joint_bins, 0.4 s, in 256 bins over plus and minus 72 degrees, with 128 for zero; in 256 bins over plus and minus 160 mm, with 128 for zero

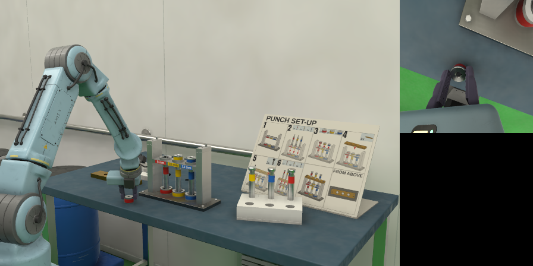R joints -18 30 -12 119 41 23 107, 543 100 27, 28 19 -94, 54 -84 -1, 29. Torso joints 376. Base. Camera -463 -901 497, 80 58 -18, 59 -81 0

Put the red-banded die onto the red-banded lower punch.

126 126 125 128 125 131 130 0 128 128 128 128
